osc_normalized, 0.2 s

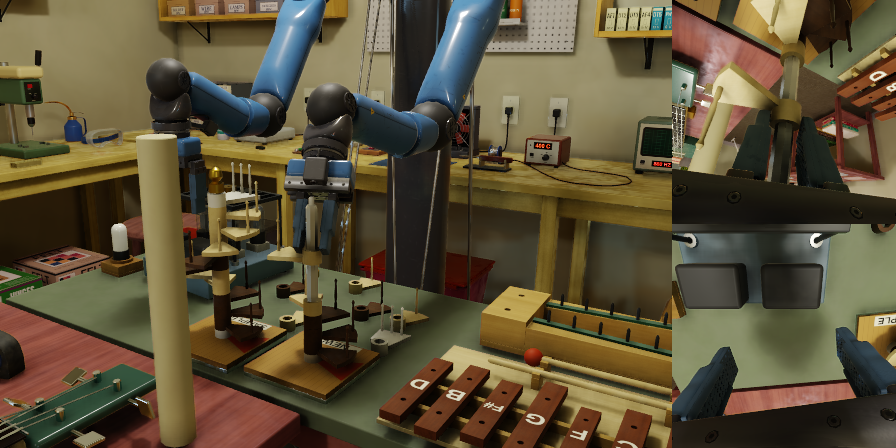R 610 -188 185, 0 0 -100, 0 100 0, 94. L 734 180 195, 57 18 -80, -30 95 0, 27. Camera 1472 629 461, -84 -47 -26, -49 87 0

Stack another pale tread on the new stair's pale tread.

[0.000, 0.000, 0.000, 0.000, 0.000, 0.000, -1.00, -0.004, 0.002, -0.201, 0.000, 0.000, 0.000, 0.61]
